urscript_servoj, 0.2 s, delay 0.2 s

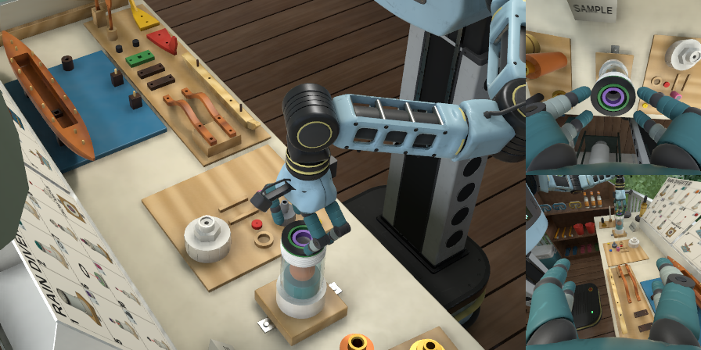R joints -29 56 54 117 -47 93 -148, 335 -315 333, 20 89 -41, 97 -23 -2, 112, tips 19 -66 131, 19 66 131, -19 66 131, -19 -66 131. L joints 67 51 -56 84 -106 103 -61, 533 325 190, 0 0 -100, 5 -100 0, 56, tips 19 37 120, 19 -35 120, -19 -36 120, -19 36 120. Torso joints 703. Base. Camera 1013 951 1080, -39 -60 -70, -84 55 0
servoj([-0.5046, 0.9714, 0.9338, 2.0395, -0.8141, 1.6213, -2.5837]) # right
rq_move(0) # right
set_thumb([0.019, -0.066, 0.131]) # right
set_index([0.019, 0.066, 0.131]) # right
set_middle([-0.019, 0.066, 0.131]) # right
set_ring([-0.019, -0.066, 0.131]) # right
servoj([1.1648, 0.8922, -0.9819, 1.4630, -1.8549, 1.7922, -1.0605]) # left
rq_move(128) # left
set_thumb([0.019, 0.037, 0.120]) # left
set_index([0.019, -0.035, 0.120]) # left
set_middle([-0.019, -0.036, 0.120]) # left
set_ring([-0.019, 0.036, 0.120]) # left
set_torso([0.703])
set_base([0.000, 0.000, 0.0000])

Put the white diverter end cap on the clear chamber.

servoj([-0.5037, 0.9732, 0.9334, 2.0387, -0.8132, 1.6208, -2.5827]) # right
servoj([1.3147, 0.7869, -1.0630, 1.4138, -1.8114, 1.8503, -0.2925]) # left
rq_move(119) # left
set_index([0.019, -0.038, 0.120]) # left
set_middle([-0.019, -0.037, 0.120]) # left
set_ring([-0.019, 0.038, 0.120]) # left
